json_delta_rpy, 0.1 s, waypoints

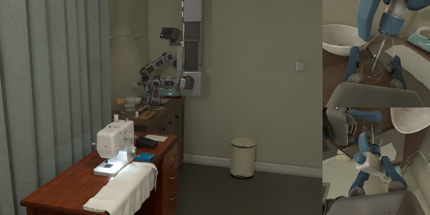R 386 -135 176, -18 -39 -91, 91 -42 0, 23. L 388 -131 76, 52 -85 -7, -85 -53 0, 72. Base. Camera 288 3312 776, -1 -97 -22, -100 1 0

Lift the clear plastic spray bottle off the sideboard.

{"right": {"position": {"x": -0.9, "y": 0.8, "z": 0.0}, "rotation": {"roll": 0.0, "pitch": -0.1, "yaw": 0.3}, "grip": 0.00}, "left": {"position": {"x": -9.9, "y": 21.0, "z": 10.6}, "rotation": {"roll": -0.1, "pitch": 0.0, "yaw": 0.0}}, "base": {"forward": 0.0, "left": -0.1, "turn_left": 0.0}}
